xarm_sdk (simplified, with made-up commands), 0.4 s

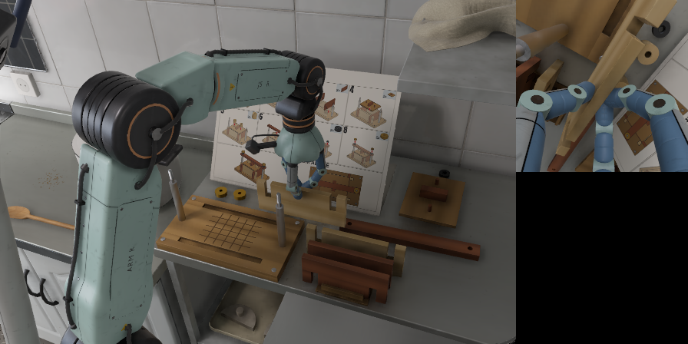R 432 -12 116, -3 -1 -100, 96 29 -3, 6, tips 0 -16 146, 6 6 143, -6 6 143. Base. Camera -167 -479 774, 56 54 -63, 64 -76 -9
arm.set_servo_cartesian([431.6, -11.7, 115.8, -178.0, 0.1, 107.1])
arm.set_gripper_position(34)
arm.move_thumb(0.0, -15.5, 146.4)
arm.move_index(5.7, 6.4, 142.9)
arm.move_middle(-5.7, 6.3, 143.1)
base.move(0.0, 0.0, 0.0)

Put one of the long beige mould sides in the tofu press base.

arm.set_servo_cartesian([396.2, 77.7, 107.6, -178.0, -0.5, 106.5])
arm.set_gripper_position(0)
arm.move_thumb(0.0, 5.2, 135.4)
arm.move_index(-9.1, -5.9, 131.1)
arm.move_middle(10.1, -5.9, 131.2)
base.move(-0.1, 0.2, 0.0)
